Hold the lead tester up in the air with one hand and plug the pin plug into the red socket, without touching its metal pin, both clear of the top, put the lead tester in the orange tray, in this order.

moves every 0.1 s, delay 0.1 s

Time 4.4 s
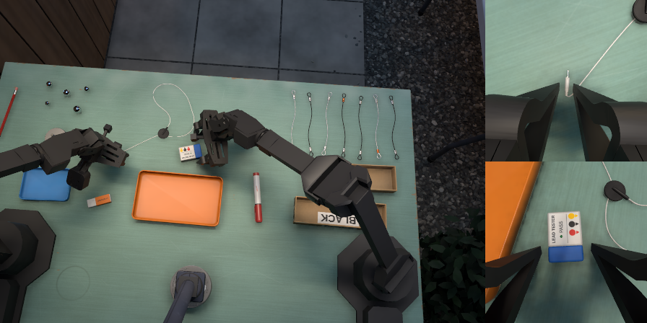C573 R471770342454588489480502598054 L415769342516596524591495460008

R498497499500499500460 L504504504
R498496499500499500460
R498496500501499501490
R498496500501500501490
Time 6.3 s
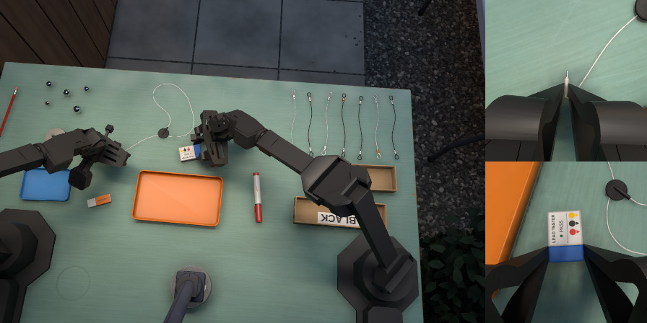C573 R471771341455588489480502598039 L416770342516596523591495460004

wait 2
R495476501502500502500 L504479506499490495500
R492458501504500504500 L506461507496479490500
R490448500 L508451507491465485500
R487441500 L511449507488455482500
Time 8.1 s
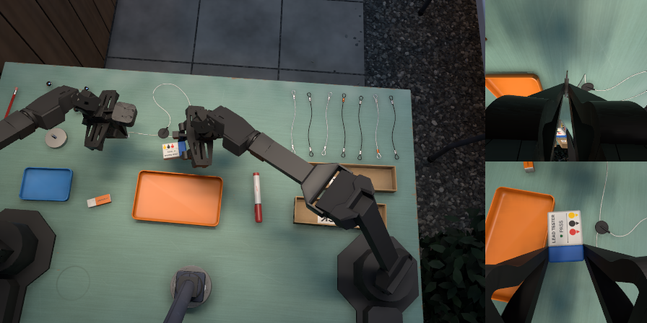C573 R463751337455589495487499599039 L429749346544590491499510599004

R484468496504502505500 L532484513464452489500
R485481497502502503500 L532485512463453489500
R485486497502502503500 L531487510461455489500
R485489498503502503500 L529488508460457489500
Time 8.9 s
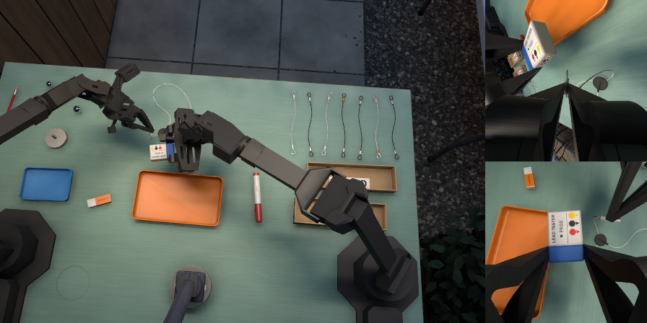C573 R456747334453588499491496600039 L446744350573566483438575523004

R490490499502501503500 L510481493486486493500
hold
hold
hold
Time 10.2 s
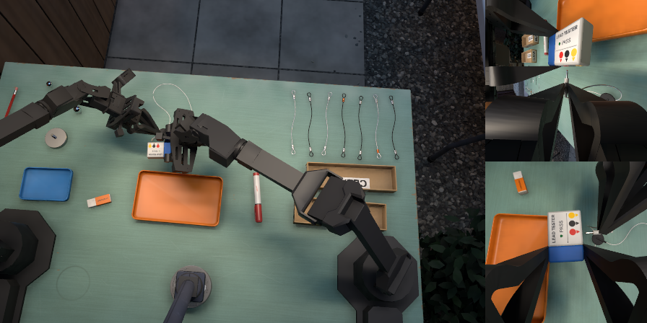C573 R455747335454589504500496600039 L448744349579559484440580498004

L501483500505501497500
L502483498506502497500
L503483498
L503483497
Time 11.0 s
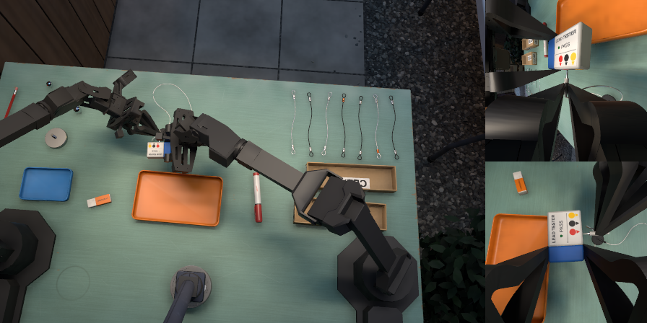C573 R455747335454589503500496600039 L449744347579559482441580501004

hold
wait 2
R500486510502503503500 L504485493501502497500
R501482513502505504500 L505487490499502498500
R505479520503507505500 L506489484498503498500
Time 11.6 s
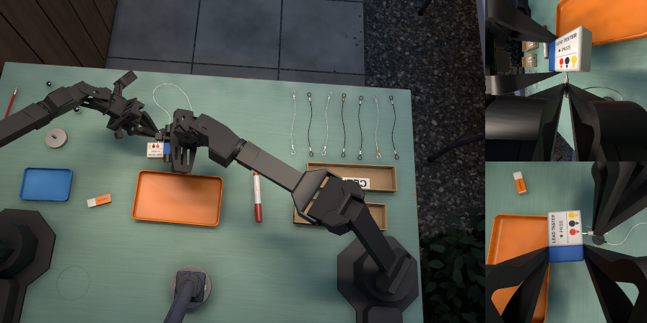C573 R455747335454589503501497600039 L449744347579559481440580501004

R508478528504508505500 L507490479498504499500
R511476533506506505500 L508491476498506499500
R513475537508504505500 L509491473498507499500
R514475537507506505500 L510491473
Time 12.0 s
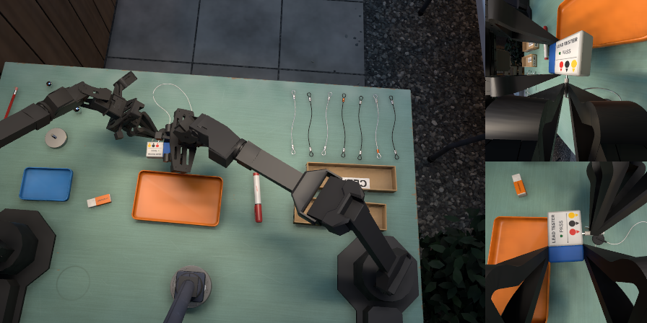C573 R454747335454589504503497600039 L449744346579558480440580499004

R513475538506509505500
R513475537504511505500 L510492474500508498500
R512475535 L509491475
R508478524504506504500 L507489484502506498500
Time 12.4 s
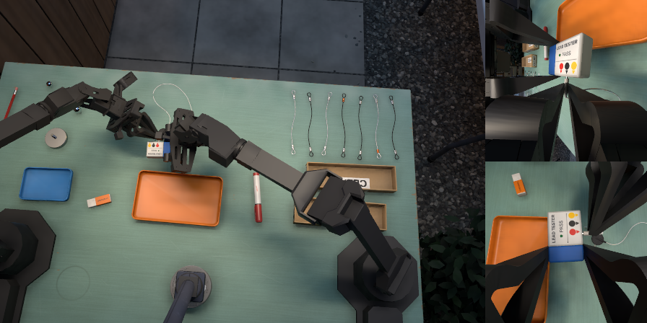C573 R455747336454589504504497600039 L449744346579558480440580499004

R503481513504502504500 L505488492502503498500
R500483506503500503500 L503486498503501498500
R498484500503499503500 L502485502503500497500
R497485499 L501485503
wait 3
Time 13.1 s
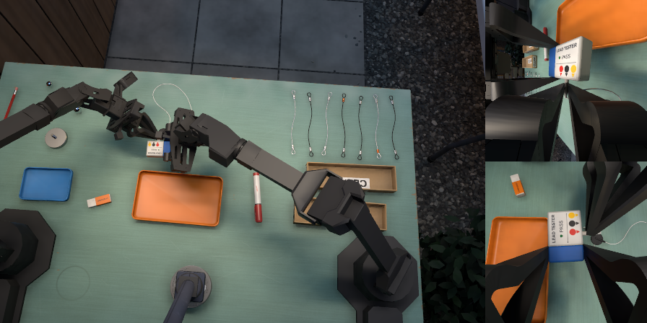C573 R454747336454588505504497600039 L449744346579558480441580500004

L502485502503500498520
hold
R498484498
hold
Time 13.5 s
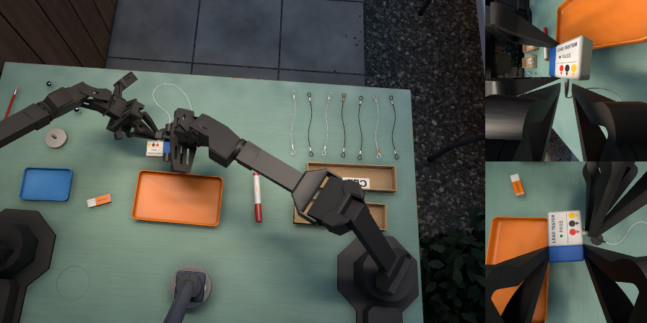C573 R454748336454589504503497600039 L449744346579558480440580500023

L501483502
L491476501503500497500
R497482497 L479468499504500496500
R496477487501500504500 L465461500
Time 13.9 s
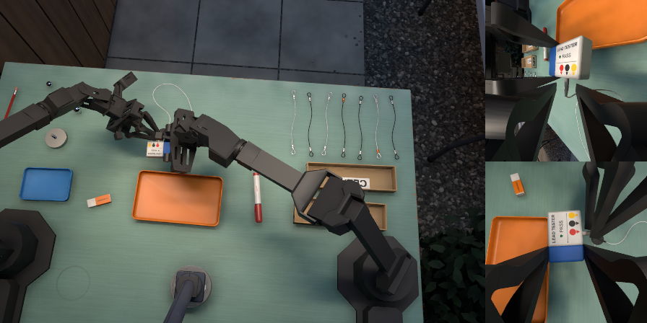C573 R455748336454589504503497600039 L448744346579558480440580500024

R495473475501500505500 L457459500
R494474461500500506500 L454462500
R492474452500500507500 L456467499
R492485447499500507500 L460471499
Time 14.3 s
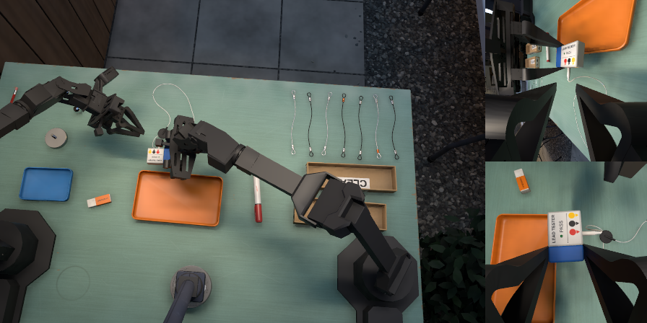C573 R454750329455589502504499600039 L436736346580557480442581500024

R493500447498500505500 L467475498505501498500
R495520455497500503500 L477479498
R496534465497500501500
R497535478499500501500
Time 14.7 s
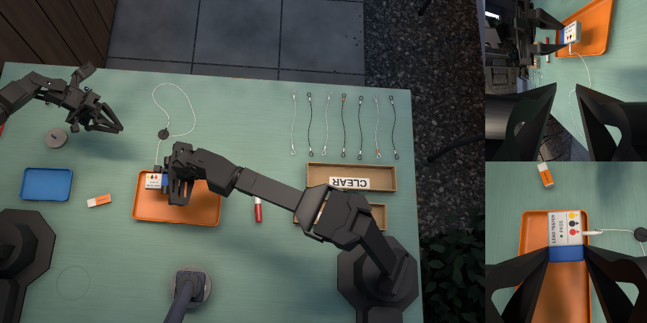C573 R454757313454589499504504600039 L426732346580557481442581501024

R498535487
R499530493500499500500
R499521496
R498511498
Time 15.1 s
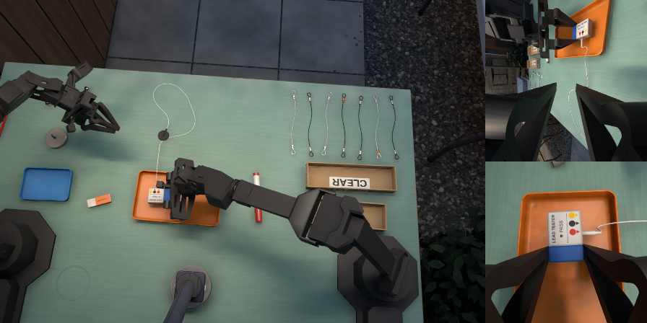C573 R453768309455589498504504600039 L425732346580557480442581501024

hold
hold
R500503498500500500500
hold
R500500498500500500517
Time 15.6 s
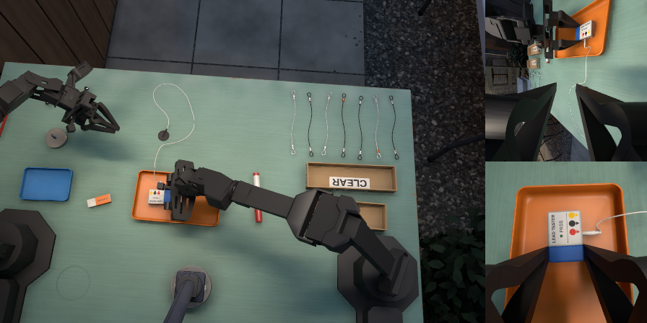C573 R453769309454589498503504600039 L425732346580557480442581501024

R497486500501500502500
R495470501502500505500
R495456503
R497444504
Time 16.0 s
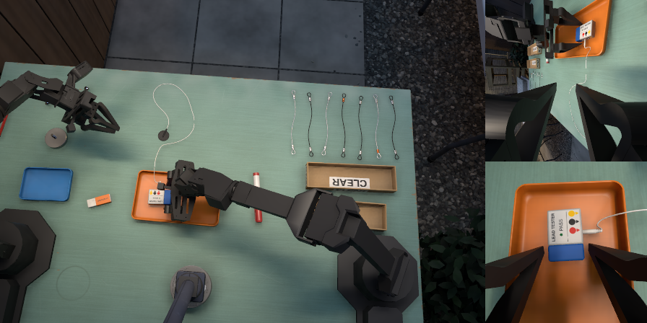C573 R453770309454589498503504600056 L425732346580557480442581501024

R499431505
R503424506
R508425504503501506500
R513430502503501505500
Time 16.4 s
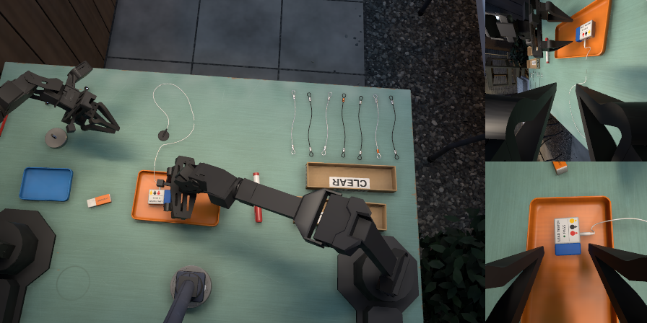C573 R455758309454589497503505600056 L425732345580557480442581501024

R514438501
R514448501
R510458501
hold
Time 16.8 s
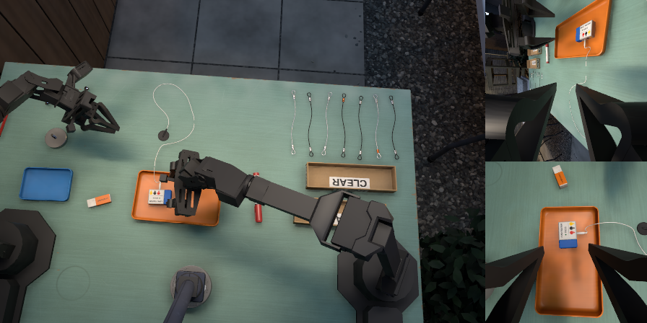C573 R459747309454589498503504600056 L425732345580557480442581501024

hold
hold
hold
R501476502
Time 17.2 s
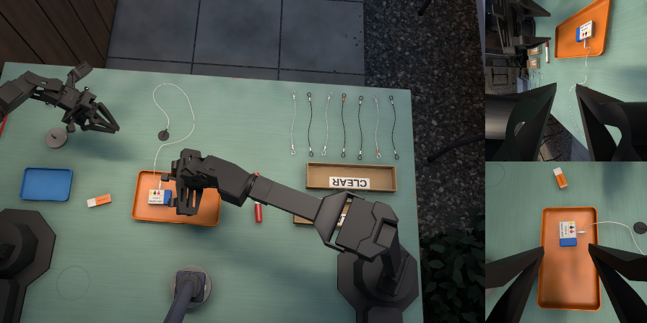C573 R460746309454589498503504600056 L425732345580557480442581501024

hold
hold
hold
hold
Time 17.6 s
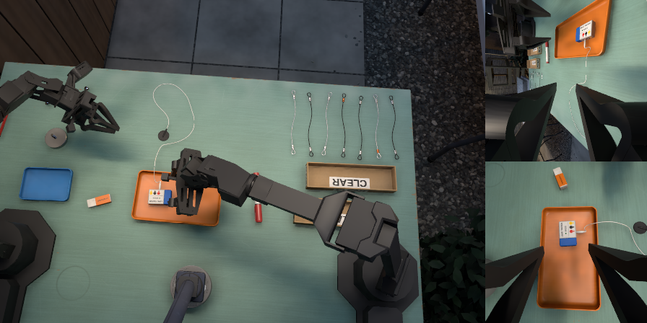C573 R460746309454589498503504600056 L425732345580557480442581501024

hold
hold
hold
hold
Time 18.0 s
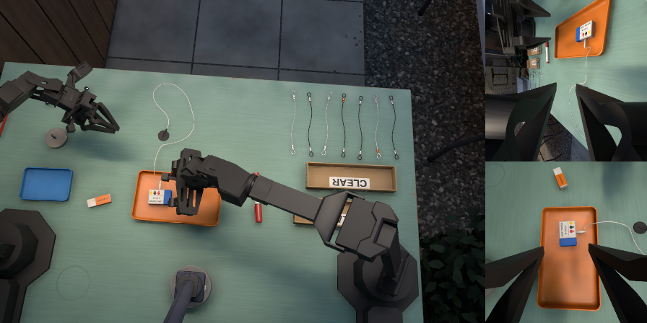C573 R460746309454589498503504600056 L425732345580557480442581501024

done
